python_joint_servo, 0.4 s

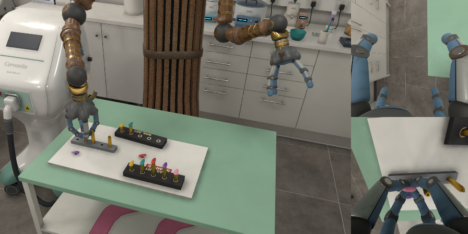R joints 69 43 -93 74 44 -77 -8, 623 -457 858, 0 0 -100, 94 34 0, 8, tips 0 -14 177, 15 -1 177, -1 13 176, -13 2 177. L joints 18 -1 2 120 1 -84 87, 625 439 1079, 54 19 -82, 31 -95 -2, 195, tips 0 110 179, 110 0 179, 0 -110 179, -110 0 179. Torso joints 618. Base. Camera 1797 -212 1721, -83 11 -55, 10 99 4
right.servo_j([1.201, 0.752, -1.619, 1.293, 0.776, -1.336, -0.138])
right.gripper.move(0.008)
right.move_thumb(0.000, -0.014, 0.177)
right.move_index(0.015, -0.001, 0.177)
right.move_middle(-0.001, 0.013, 0.176)
right.move_ring(-0.013, 0.002, 0.177)
left.servo_j([0.321, -0.019, 0.035, 2.097, 0.009, -1.463, 1.527])
left.gripper.move(0.195)
left.move_thumb(0.000, 0.110, 0.179)
left.move_index(0.110, 0.000, 0.179)
left.move_middle(0.000, -0.110, 0.179)
left.move_ring(-0.110, 0.000, 0.179)
torso.move(0.618)
base.move(0.000, 0.000, 0.000)

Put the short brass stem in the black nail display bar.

right.servo_j([1.197, 0.750, -1.616, 1.286, 0.775, -1.333, -0.142])
right.gripper.move(0.000)
right.move_thumb(0.000, 0.001, 0.168)
right.move_index(-0.007, 0.000, 0.163)
right.move_middle(-0.001, -0.008, 0.163)
right.move_ring(0.009, 0.001, 0.163)
left.servo_j([0.321, -0.018, 0.035, 2.095, 0.009, -1.463, 1.527])
